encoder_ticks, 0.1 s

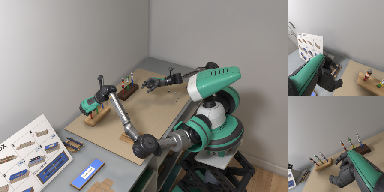R joints 118 48 -84 128 46 -46 139, 523 62 178, 17 92 -36, 98 -18 1, 24, tips 15 19 124, 15 74 126, 6 43 74, -10 40 66, -21 39 60. L joints 151 71 -103 86 72 -88 77, 599 476 216, 35 -20 -91, -50 -86 0, 24, tips 15 -19 124, 15 -74 125, 6 -43 74, -10 -40 66, -21 -39 60. Torso joints 122. Base. Camera -314 1120 1092, 51 -63 -58, -78 -63 1
3394,2597,1093,3501,2567,1525,3635,24,15,19,124,15,74,126,6,43,74,-10,40,66,-21,39,60,3765,2855,876,3028,2868,1050,2925,24,15,-19,124,15,-74,125,6,-43,74,-10,-40,66,-21,-39,60,122,0,0,2048

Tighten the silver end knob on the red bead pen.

3395,2597,1093,3499,2571,1528,3631,25,15,19,124,15,75,126,6,43,73,-10,40,66,-21,39,60,3769,2868,880,3034,2867,1041,2915,24,15,-19,124,15,-74,125,6,-43,73,-10,-40,66,-21,-39,60,122,0,0,2048
